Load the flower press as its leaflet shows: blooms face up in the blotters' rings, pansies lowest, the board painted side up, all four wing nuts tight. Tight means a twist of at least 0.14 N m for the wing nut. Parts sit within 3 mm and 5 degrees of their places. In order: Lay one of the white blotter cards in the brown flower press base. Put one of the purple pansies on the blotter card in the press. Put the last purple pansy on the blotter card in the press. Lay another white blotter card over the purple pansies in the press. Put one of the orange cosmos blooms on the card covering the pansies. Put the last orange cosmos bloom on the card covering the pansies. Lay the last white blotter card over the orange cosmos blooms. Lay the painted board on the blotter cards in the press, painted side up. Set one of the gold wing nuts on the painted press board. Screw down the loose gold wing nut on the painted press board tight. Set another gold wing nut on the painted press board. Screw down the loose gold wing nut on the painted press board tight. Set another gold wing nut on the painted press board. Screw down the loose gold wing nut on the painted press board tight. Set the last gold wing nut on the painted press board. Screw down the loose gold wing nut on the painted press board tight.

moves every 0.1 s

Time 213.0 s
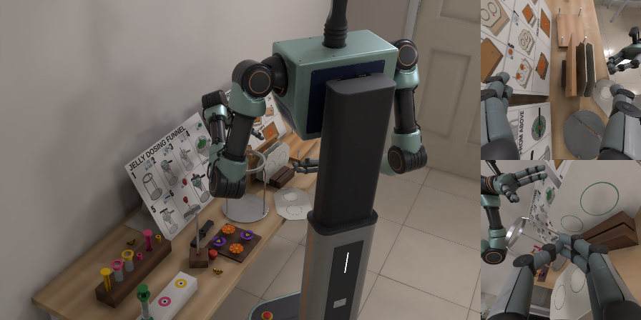C534 R558788660400505494501583556000t500496645i512505646m488504646e639739603 L506756670540578549581495442126t500585640i512417641m488417641e495741569

R521509478491500500500t500494500i500505500m500505500
R530514469486499501500t500487501i500511500m500512501
R532516465484499501500t500485501i500513500m500514500
R533519462482500500500t500489501m500511501
R530520462482500500500
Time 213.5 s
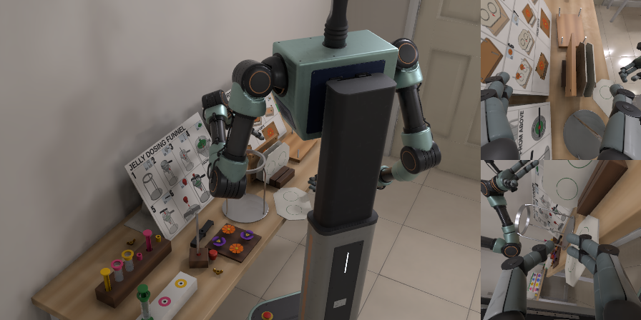C534 R572795645400503493500594535018t500482645i512516646m488517646e647735598 L506756670540578549581495442126t500585640i512417641m488417641e495741569

R526523462481500500500
R521524461481499500500
R509522464482499500500i500501500
R499518471485500500500
R496511482491500500500
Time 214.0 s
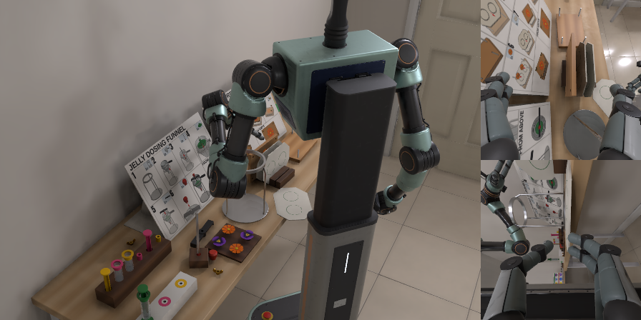C534 R580807625400500492499600501022t500480646i512519646m488519647e646735598 L506756670540578549581495442126t500585640i512417641m488417641e495741569

R498504493
hold
hold
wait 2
R500500500
hold
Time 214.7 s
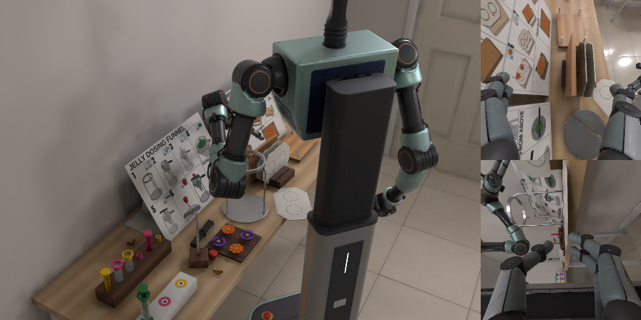C534 R580808624400500492500600500022t500480646i512519646m488519647e645735598 L506756670540578549581495442126t500585640i512417641m488417641e495741569

hold
hold
R495503500
R490505500
R487506500500499500500
R485505499
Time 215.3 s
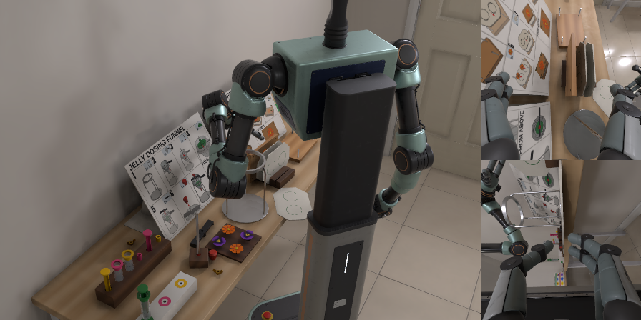C534 R575810624400500491500600500022t500480646i512519646m488519647e642737599 L506756670540578549581495442126t500585640i512417641m488417641e495741569

R484503499500500499500
R485501498
R486500498
R488500499
hold
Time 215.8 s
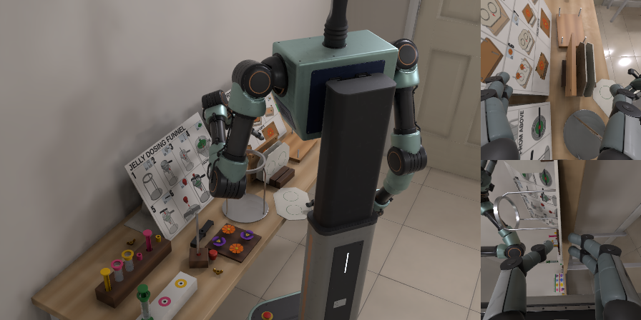C534 R568811624400500491500600500022t500480646i512519646m488519647e637738599 L506756670540578549581495442126t500585640i512417641m488417641e495741569

hold
hold
Rt500505500i500496500m500494500
hold
Rt500505500i500496500m500494500
Rt500505500i500496500m500494500
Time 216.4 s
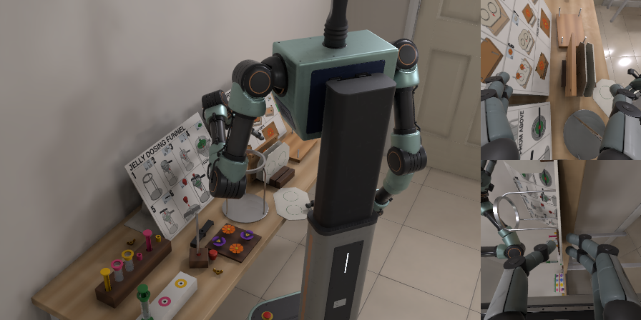C534 R568811624400501491500600500013t500484646i512516646m488514647e637738599 L506756670540578549581495442126t500585640i512417641m488417641e495741569

Rt500505500i500496500m500494500
Rt500505500i500496500m500494500
Rt500505500i500495500m500494499
Rt500505500i500495500m500495499
Rt500500499i500495500m500499499
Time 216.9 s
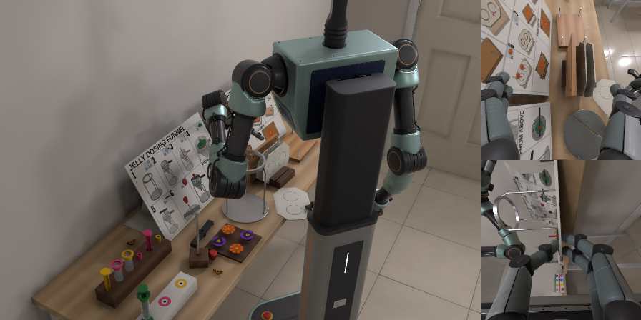C534 R568811624400501491501600500001t500491646i512509647m488508647e637738599 L506756670540578549581495442126t500585640i512417641m488417641e495741569

Rt500500499i500495500
Rt500506498i500498499m500495498
Rt500515494i500493496m500490496
Rt500522489i500487493m500484493
R500497500t500523487i500484492m500482491 L501497500
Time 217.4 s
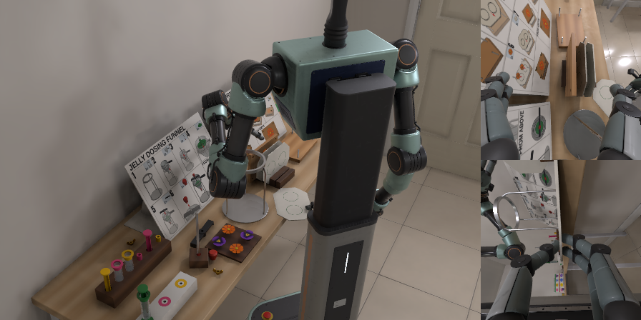C534 R568811624400501491501600500000t500493645i512507646m488507647e637738599 L506756670540578549581495442126t500585640i512417641m488417641e495741569

R500491500t500521488e499492500 L501491500e500492500
R500483499m500482491e499484502 L500483500e500483500
R500477499e500478500 L500477499e499477500
R500473500e502476496 L500473499e497478501
R500473500e502476495 L501473499e497478502
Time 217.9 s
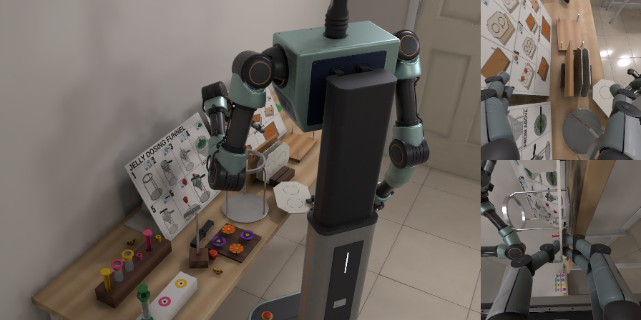C534 R568802624400501491501600500000t500493645i512507646m488507647e637729598 L506747670540578549581495442126t500585640i512417641m488417641e494733569

R500477499e500478499 L500477500e499479501
R500479500e500480501 L500479500e500479500
R500481500e499481504 L501481500e502479499
R501488500e497486508 L501489500e504483498
hold
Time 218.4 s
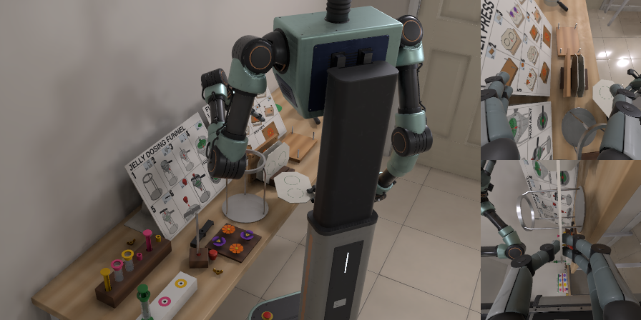C534 R568791624400500491500600500000t500493645i512507646m488507647e637719598 L506737670540578549581495442126t500585640i512417641m488417641e495722569

hold
hold
R500499500
hold
R506497499498499500500
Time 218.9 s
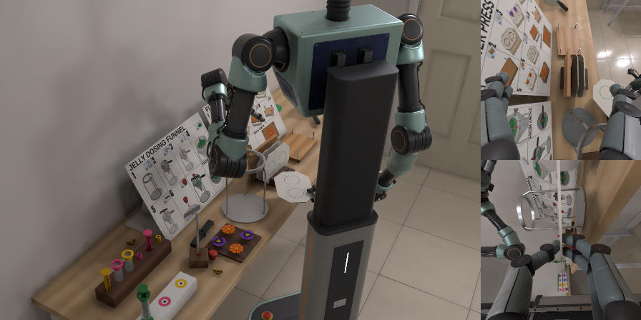C534 R568791624400501491501600500000t500493645i512507646m488507647e637719599 L506737670540578549581495442126t500585640i512417641m488417641e495721569

R516494498496496500500
R521490501495494499500
R519487507495491498500
R514488509496492498500
R506493506 L500499500
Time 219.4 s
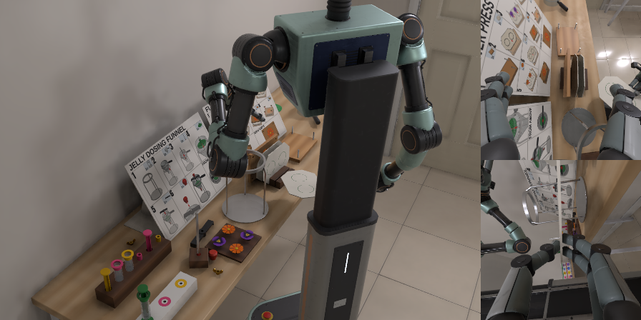C534 R577787626402502480504600492000t500493645i512507646m488507647e644717599 L506737670540578549581495442126t500585640i512417641m488417641e495721569

hold
R500499499500500501500
R500500499
hold
hold
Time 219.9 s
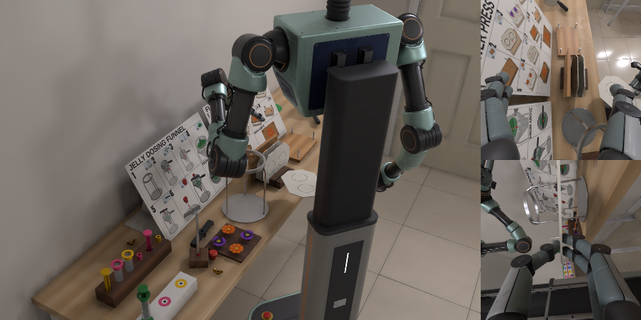C534 R577786626402501480503600492000t500493645i512507646m488507647e644717599 L506737670540578549581495442126t500585640i512417641m488417641e495721569

B500498500
B500491500
Ri500483491 B501480500
B502469500
B502459501
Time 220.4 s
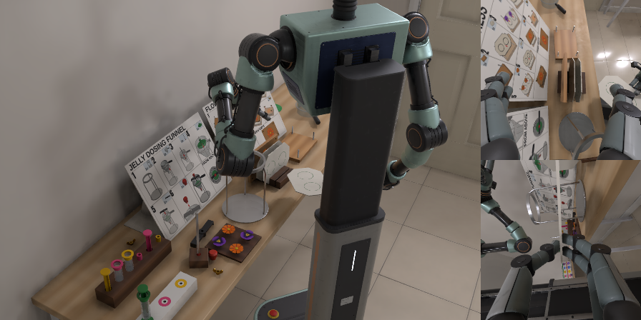C534 R584786629402502480503600492000t500493645i512507646m488507647e651717602 L514737673540577549581495442126t500585640i512417641m488417641e502722572

B502451501
B502443501
B503438500
B503433501
B503432501
